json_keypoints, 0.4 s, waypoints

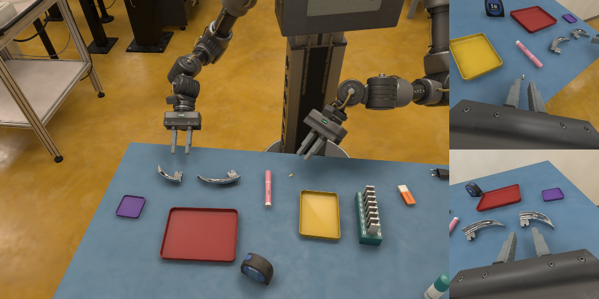R 386 -516 47, 88 -11 -47, -12 -99 0, 32. L 452 -150 61, 43 -62 -65, -82 -57 0, 17. Camera 1117 -344 802, -69 -3 -72, 3 100 -8
{"right": {"points": [280.8, -502.8, 103.4, 389.1, -489.7, 47.1, 382.8, -541.7, 47.2]}, "left": {"points": [400.8, -75.3, 138.9, 437.0, -160.7, 60.5, 467.6, -139.7, 60.5]}}

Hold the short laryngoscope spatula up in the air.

{"right": {"points": [336.8, -507.8, 69.4, 445.5, -497.2, 13.2, 438.0, -549.1, 13.3]}, "left": {"points": [427.2, -116.4, 92.0, 464.1, -201.4, 13.6, 494.5, -180.1, 13.6]}}
